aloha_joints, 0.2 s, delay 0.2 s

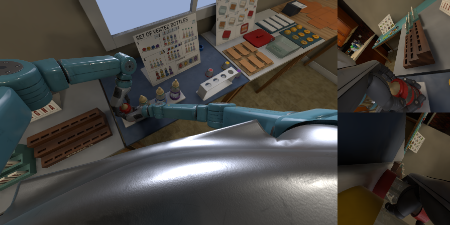R joints 36 5 -78 60 -17 16 -31, 439 155 62, 79 55 -28, -57 82 0, 14, tips 16 29 122, 21 63 123, 5 53 124. L joints 81 11 -108 70 99 -101 -158, 406 137 131, 0 0 -100, 79 -62 0, 49, tips 14 -11 124, 21 -75 126, 3 -75 125. Torso joints 412. Base. Camera 95 -15 646, 41 -10 -91, -25 -97 0
[1.414, 0.190, -1.893, 1.218, 1.734, -1.757, -2.753, 0.51, 0.014, -0.011, 0.124, 0.021, -0.075, 0.126, 0.003, -0.075, 0.125, 0.631, 0.095, -1.366, 1.047, -0.293, 0.282, -0.539, 0.15, 0.016, 0.029, 0.122, 0.021, 0.063, 0.123, 0.005, 0.053, 0.124, 0.412, 0.000, 0.000, 0.000]

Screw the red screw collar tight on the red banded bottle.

[1.406, 0.194, -1.879, 1.195, 1.753, -1.760, -2.722, 0.59, 0.014, -0.007, 0.124, 0.021, -0.079, 0.126, 0.003, -0.079, 0.126, 0.629, 0.097, -1.365, 1.049, -0.295, 0.284, -0.544, 0.00, 0.018, 0.050, 0.116, 0.020, 0.052, 0.120, 0.005, 0.049, 0.122, 0.412, 0.000, 0.000, 0.000]
